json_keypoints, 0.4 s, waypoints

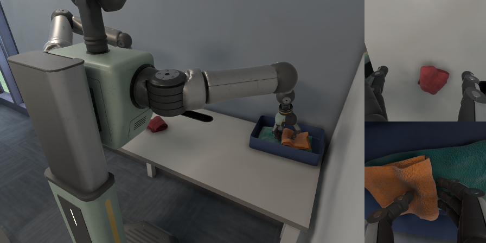R 655 -511 52, 21 -16 -96, -2 98 -17, 39, tips 0 -29 145, 23 27 146, 0 27 147, -23 27 146. L 434 256 155, 0 0 -100, 100 -7 0, 126, tips 0 76 145, 23 -103 129, 0 -74 147, -23 -101 130. Base. Camera -426 -589 726, 73 45 -52, 52 -85 -1
{"right": {"points": [630.0, -491.1, 167.2, 655.7, -539.9, 56.6, 654.5, -482.0, 46.4], "thumb": [0.0, -29.0, 145.0], "index": [23.0, 27.0, 146.5], "middle": [0.0, 27.5, 146.6], "ring": [-23.0, 27.0, 146.5]}, "left": {"points": [433.3, 255.6, 275.4, 506.5, 250.2, 155.5, 360.8, 260.9, 155.2], "thumb": [0.0, 76.2, 145.1], "index": [23.0, -102.7, 129.0], "middle": [0.0, -73.9, 146.7], "ring": [-23.0, -101.2, 130.4]}, "base": [0.0, 0.0, 0.000]}

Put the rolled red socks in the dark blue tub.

{"right": {"points": [629.8, -481.6, 176.3, 655.5, -530.4, 65.7, 654.3, -472.2, 55.6], "thumb": [0.0, -29.7, 145.4], "index": [23.0, 27.7, 146.6], "middle": [0.0, 27.6, 146.8]}, "left": {"points": [433.0, 255.7, 275.4, 506.2, 250.2, 155.6, 360.5, 261.0, 155.2], "thumb": [0.0, 76.0, 145.2], "index": [23.0, -102.6, 129.1], "middle": [0.0, -74.1, 146.1], "ring": [-23.0, -103.4, 128.1]}}
